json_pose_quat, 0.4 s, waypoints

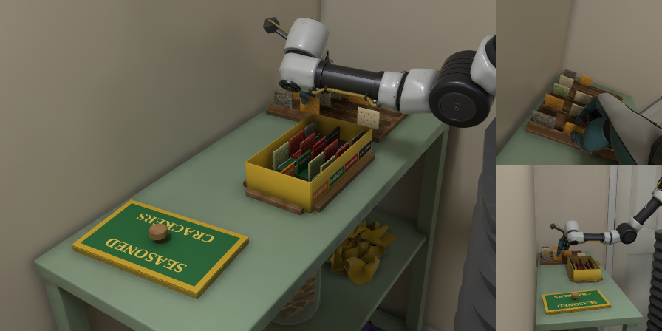R 505 -535 63, 29 -17 -94, -36 -93 6, 5, tips 16 33 124, 16 61 126, 7 43 74, -10 40 66, -22 39 60. Base. Camera 186 629 589, 33 -80 -50, -93 -35 -5
{"arm": {"position": [0.505, -0.535, 0.063], "rotation": [0.058, 0.970, -0.175, 0.159], "gripper": 0.005, "thumb": [0.016, 0.033, 0.124], "index": [0.016, 0.061, 0.126], "middle": [0.007, 0.043, 0.074], "ring": [-0.010, 0.040, 0.066], "little": [-0.022, 0.039, 0.060]}, "base": [0.000, 0.000, 0.000]}

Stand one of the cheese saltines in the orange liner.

{"arm": {"position": [0.503, -0.534, 0.064], "rotation": [0.057, 0.970, -0.175, 0.159], "index": [0.016, 0.062, 0.125], "middle": [0.006, 0.043, 0.074], "ring": [-0.010, 0.040, 0.065]}}
